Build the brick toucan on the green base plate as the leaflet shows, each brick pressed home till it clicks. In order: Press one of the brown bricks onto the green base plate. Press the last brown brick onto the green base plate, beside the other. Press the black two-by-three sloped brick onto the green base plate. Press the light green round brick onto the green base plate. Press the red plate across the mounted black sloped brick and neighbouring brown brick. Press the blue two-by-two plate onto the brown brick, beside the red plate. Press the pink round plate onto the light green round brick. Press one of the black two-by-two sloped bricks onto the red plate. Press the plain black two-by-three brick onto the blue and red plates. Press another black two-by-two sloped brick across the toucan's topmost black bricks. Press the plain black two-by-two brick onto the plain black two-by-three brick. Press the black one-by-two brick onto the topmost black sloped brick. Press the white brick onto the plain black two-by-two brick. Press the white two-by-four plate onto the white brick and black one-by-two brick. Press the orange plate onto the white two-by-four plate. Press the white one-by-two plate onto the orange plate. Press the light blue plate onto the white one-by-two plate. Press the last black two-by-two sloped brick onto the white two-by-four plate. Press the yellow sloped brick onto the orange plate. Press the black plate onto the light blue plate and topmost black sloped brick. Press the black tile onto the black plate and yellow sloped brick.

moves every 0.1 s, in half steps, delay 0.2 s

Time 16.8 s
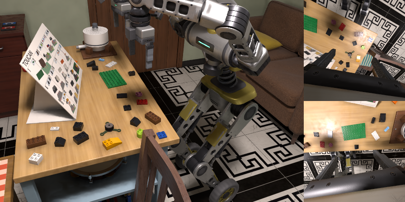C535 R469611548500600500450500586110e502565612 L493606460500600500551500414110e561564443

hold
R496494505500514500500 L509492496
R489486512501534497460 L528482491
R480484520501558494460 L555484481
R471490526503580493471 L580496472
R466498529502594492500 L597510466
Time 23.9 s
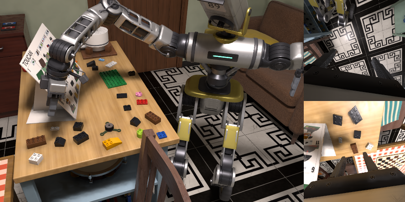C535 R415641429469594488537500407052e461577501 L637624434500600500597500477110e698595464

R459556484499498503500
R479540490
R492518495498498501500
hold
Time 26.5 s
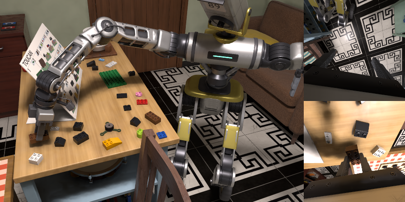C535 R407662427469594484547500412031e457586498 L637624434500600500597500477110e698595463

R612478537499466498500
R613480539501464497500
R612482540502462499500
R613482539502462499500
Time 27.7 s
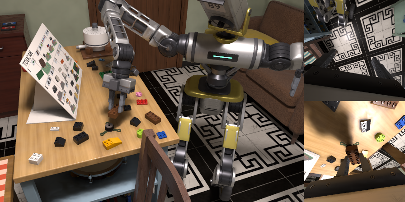C535 R471652449486594468591500459031e460577531 L637624434500600500597500477110e697595463

hold
hold
B500500499
B500500494
B500500483
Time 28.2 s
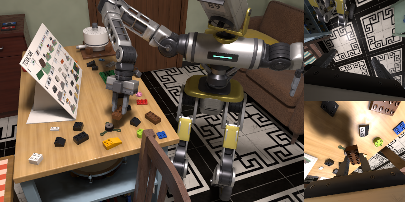C535 R473654449487594469592500460031e459577531 L637624434500600500597500477110e698595463

B500500471
R498500501 B500500459
B500500449
L497500499 B500500441
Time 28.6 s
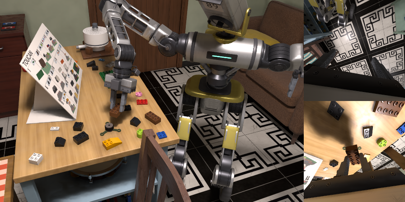C535 R468654456485594470589500454031e461577541 L632624430500600500596500471110e693595454

R499500503 B500500434
B500500428
B500500425
B500500424
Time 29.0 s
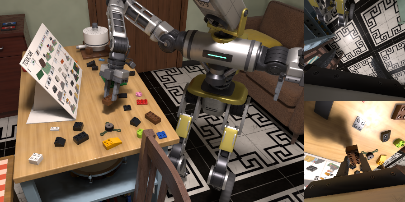C535 R460654475480594472581500441031e466577558 L617624423500600500590500456110e683595439

B500500424
B500500426
B500500431
B500500437
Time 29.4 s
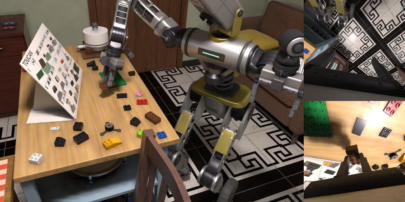C535 R454654504474594478565500424031e478577583 L595624417500600500577500436110e662595417

B500500445
B500500455
R499500498 B500500465
L502500499 B500500477
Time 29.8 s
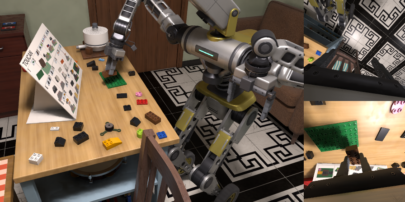C535 R454654529471594483549500413031e493577601 L575624416500600500563500423110e641595403

B500500489
R501500497 L502500499
hold
hold
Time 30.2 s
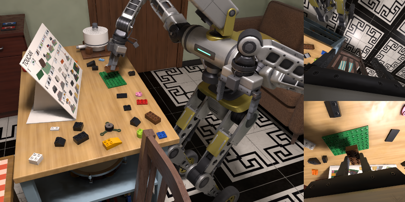C535 R455654538469594486542500409031e499577608 L567624417500600500557500418110e632595399

hold
R504526502
R507552503
R507556503
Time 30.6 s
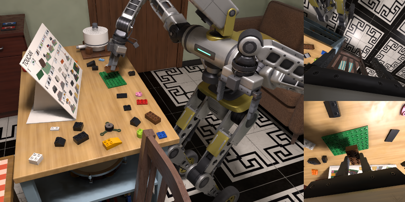C535 R455654538469594486542500409031e499577607 L568624417500600500557500418110e632595399

R504542502
R502524503
hold
hold
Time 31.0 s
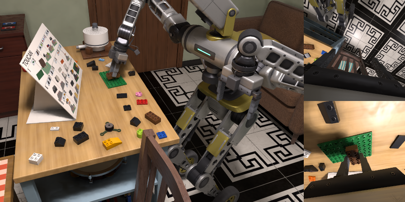C535 R456665538469594486542500409031e495582607 L568624417500600500557500418110e632595399

hold
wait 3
R503498501509500518500
R506498501516502532500
R506500498512502523500
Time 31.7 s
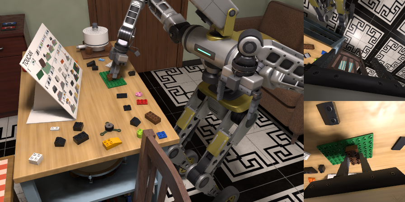C535 R456666538469594486542500409031e495582607 L568624417500600500557500418110e632595399

R502502499
R497504499501500502500
R494502499
R494502502
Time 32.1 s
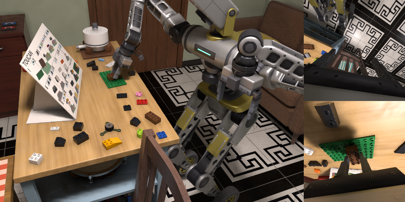C535 R457666538455589494540514410031e492580603 L568624417500600500557500418110e632595399

R496500505499500498500
R498502504496500493500
R500504500491500487500
R498506501490500480500e513498508
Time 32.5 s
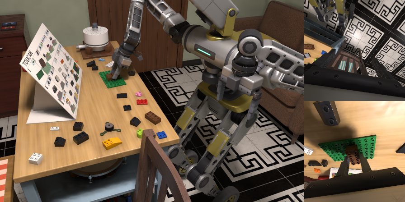C535 R456666539456589493540513410031e492581604 L568624417500600500557500418110e632595399

R500510500489500479500
R505524504494502483500
R510536505499502487500
R512538504502502489500
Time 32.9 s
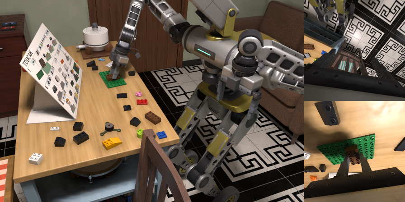C535 R455667539467593487541502409031e494581606 L568624417500600500557500418110e632595399

R509526503
R504508502501500497500
R498496501499498503500
R497494499
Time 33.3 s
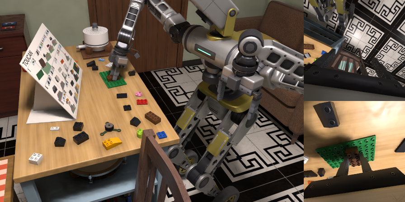C535 R456669539471595487541500409031e493582606 L568624417500600500557500418110e632595399

hold
R500498500
hold
R500498500500500500511
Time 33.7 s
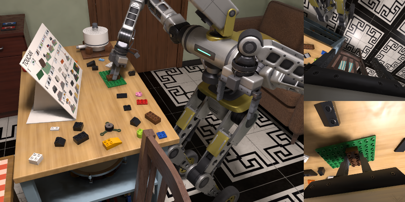C535 R456669539470594486542500409031e494582606 L568624417500600500557500418110e632595399

hold
hold
hold
R500496500
R500478500e511482498
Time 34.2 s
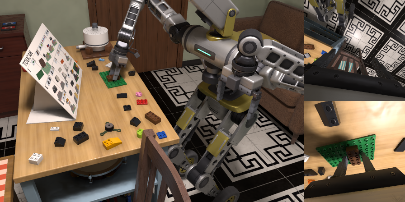C535 R456668539470594486542500409042e494582606 L568624417500600500557500418110e632595399

R500460500500496500540e523472502
R501450497498476501540
R501452497498456501531
R501460497501458502500
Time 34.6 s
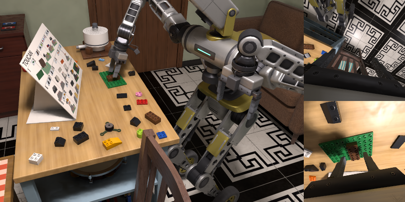C535 R456662539470594485545500411068e497579606 L568624417500600500557500418110e632595399

R503472498501468502500
R502486499500482500500
hold
hold
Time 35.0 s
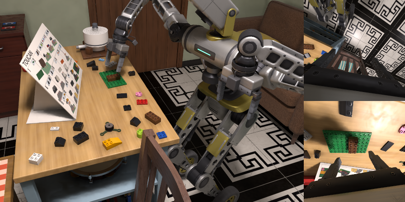C535 R456654538475594476568500427084e503579611 L568624417500600500557500418110e632595399

hold
hold
Re495522510
Re488554522
Re487564525
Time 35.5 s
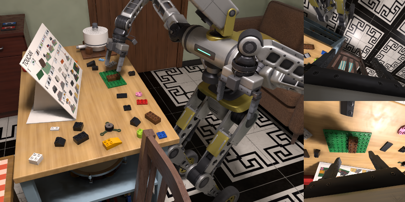C535 R456654538475594477568500427084e503579611 L568624417500600500557500418110e632595399

Re489560519
Re490556514
Re491548508
hold
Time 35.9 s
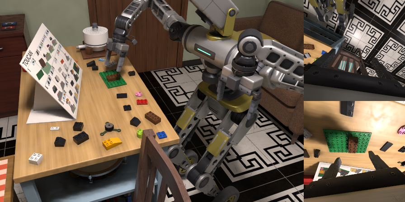C535 R456654539475594476568500427084e501591616 L568624417500600500557500418110e632595399

hold
hold
R507484486e483530496
R518472469e465562490
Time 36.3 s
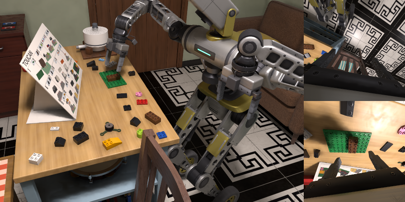C535 R456654538475594477568500427084e500597617 L568624417500600500557500418110e632595399

R523478461
R524490460
R526494459
R527494457
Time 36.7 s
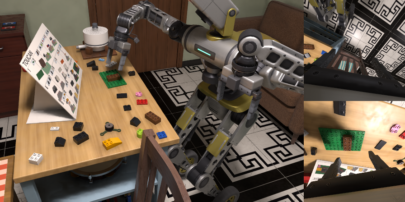C535 R459650533475594477568500427084e493609615 L568624417500600500557500418110e632595399

R538498437e440568408
R554500415e432536392
R563502402e433502386
R563504399e441480383
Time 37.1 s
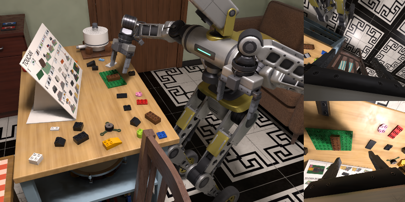C535 R466649522475594477568500427084e480632599 L568624417500600500557500418110e632595399

R562504400e451464384
R564504401e461452385
R564506401e474440383
R563506402e487430384
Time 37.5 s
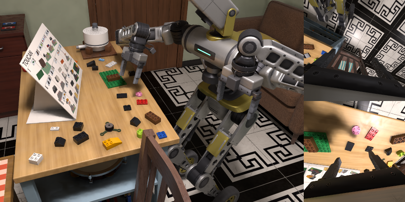C535 R479650501474594477568501427084e467629573 L568624417500600500557500418110e632595399

R563508402e498428387
R563510402e513452384 Le503496501
R557516408499500498500e522486390
R550524420e526508407
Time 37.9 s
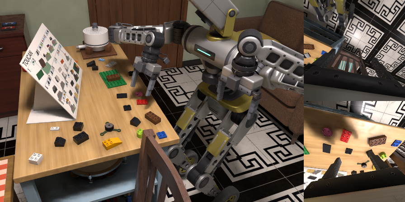C535 R493651479474594477568501427084e464614547 L568624417500600500557500418110e632595399

R537528443e520510439
R521528467e512514466
R508520487
R502508496
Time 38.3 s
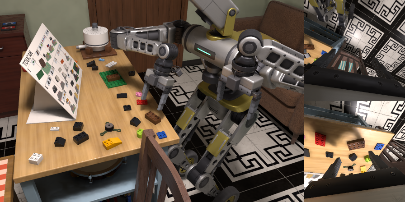C535 R504656463474594478568501426084e469613527 L568624417500600500557500418110e633595399

hold
hold
R501526502500502500500
R502552503
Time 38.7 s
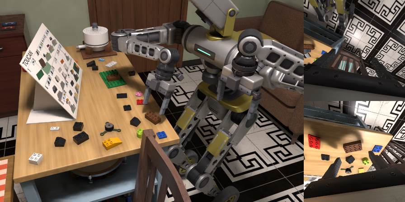C535 R505658461474594477568501427084e470614525 L568624417500600500557500418110e632595399

R502554503499502498500
R499542503
R498524501
hold
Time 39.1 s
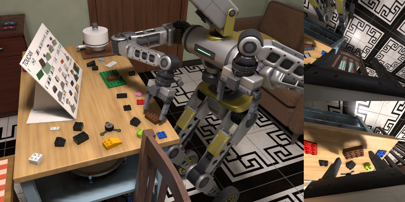C535 R505668461475594477567500425084e470620526 L568624417500600500557500418110e633595399

hold
R500500500500500500467
hold
hold
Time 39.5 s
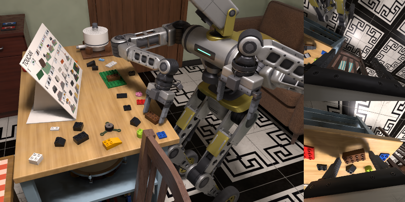C535 R505670461475594477567500425084e469621526 L568624417500600500557500418110e633595399

hold
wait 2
R495478510500506500500
R485458524500512500500
R464458554500526500500
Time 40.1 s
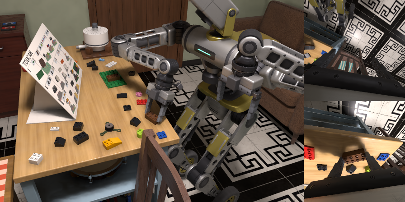C535 R505670461475594477567500425063e469621526 L568624417500600500557500418110e633595399

R445468584500542500500e476466573
R435478602500556500500e478458591
R429484608503566501500e484448596
R429488611503574501500e490462599
